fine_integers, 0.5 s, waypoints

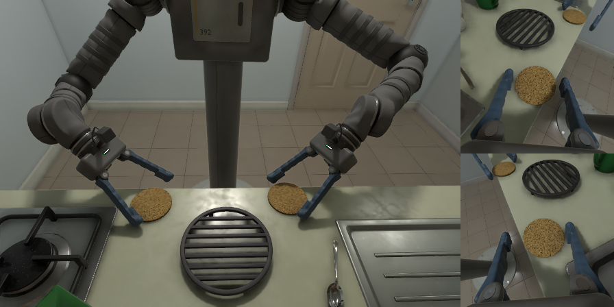R 578 -137 13, 25 73 -64, 96 -27 7, 124. L 561 174 15, 38 -67 -64, -89 -45 -6, 106. Camera 935 38 485, -73 0 -68, -2 100 2
57789,-13688,1305,-19600,-15265,-9835,12363,56076,17436,1509,21386,-13566,10532,10633

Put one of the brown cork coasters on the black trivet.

57819,-13642,903,-19638,-15165,-9684,8900,56082,17320,1004,21421,-13473,10456,8795
